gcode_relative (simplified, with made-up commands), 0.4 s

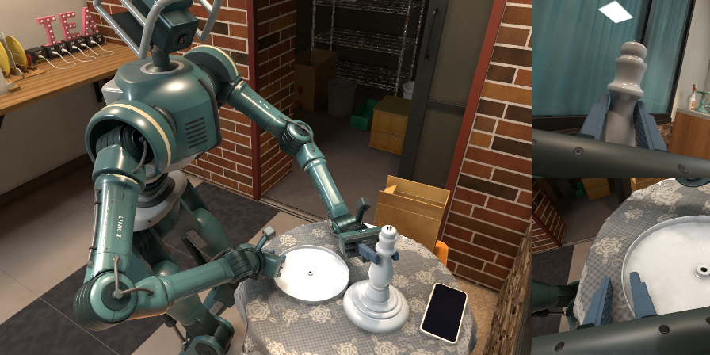R 333 -82 776, 23 81 -54, 96 -28 -1, 24. L 596 -167 919, 46 -81 36, -87 -50 0, 33. Base. Camera 542 -892 1562, -23 81 -54, 96 27 -1

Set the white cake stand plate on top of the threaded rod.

T1 G91 G1 X0.0 Y0.0 Z0.0 A0.0 B0.0 C0.0 S1.9
T2 G91 G1 X0.0 Y0.0 Z0.0 A0.0 B0.0 C0.0 S23.7
